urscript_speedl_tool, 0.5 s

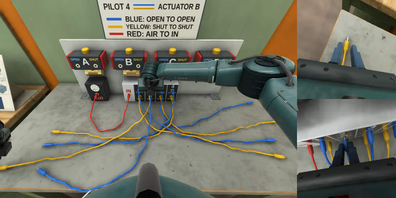R 10 397 492, 0 87 50, 100 0 0, 12. L -524 431 160, -49 86 -11, -19 1 98, 23. Base. Head 0 42. Camera 492, 0 67 74, 100 0 0

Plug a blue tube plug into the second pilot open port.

speedl(in_tool([0.026, 0.001, 0.014, 0.00, 0.00, 0.00]), a=5) # right
rq_move(255) # right
speedl(in_tool([0.000, 0.000, 0.000, 0.00, 0.00, 0.00]), a=5) # left
rq_move(203) # left
set_base([-0.001, 0.000, -0.001])
set_head([0.00, 0.00])
